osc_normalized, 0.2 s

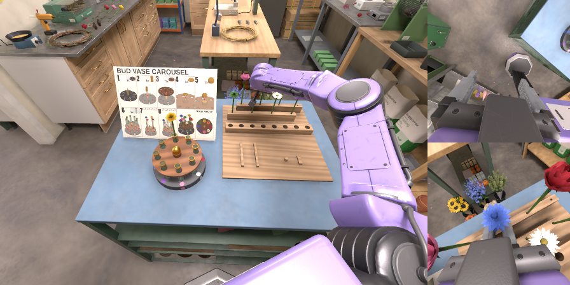R 720 -525 135, 50 -49 -71, -70 -71 0, 18. L 375 453 443, 0 0 -100, 0 -100 0, 94. Base. Head -23 50. Camera 122 -30 635, 60 -25 -76, -38 -92 0

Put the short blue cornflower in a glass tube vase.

[-0.001, 0.002, -0.001, 0.014, 0.000, 0.000, 0.85, 0.000, 0.000, 0.000, 0.000, 0.000, 0.000, -1.00, 0.000, 0.000, 0.000, 0.000, 0.000]
